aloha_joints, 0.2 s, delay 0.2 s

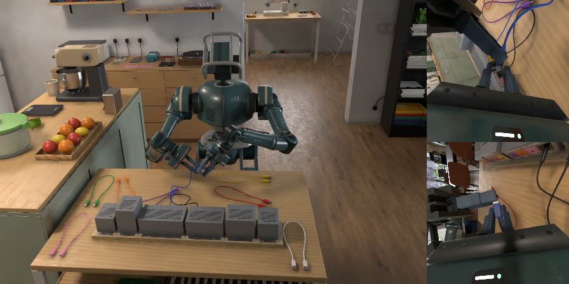R joints 48 21 -18 92 79 -91 24, 535 -85 176, 16 79 -59, 35 -60 -72, 13. L joints 71 17 -59 88 68 -68 -89, 559 -62 177, 35 -62 -70, -34 61 -71, 25. Torso joints 303. Base. Camera 1986 146 1020, -89 -10 -44, -9 100 -4
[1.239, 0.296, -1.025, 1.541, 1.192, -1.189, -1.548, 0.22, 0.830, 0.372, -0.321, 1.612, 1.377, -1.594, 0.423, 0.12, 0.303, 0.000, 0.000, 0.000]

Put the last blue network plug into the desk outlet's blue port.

[1.253, 0.326, -1.004, 1.553, 1.220, -1.211, -1.560, 0.22, 0.832, 0.404, -0.321, 1.616, 1.361, -1.605, 0.423, 0.00, 0.303, 0.000, 0.000, 0.000]
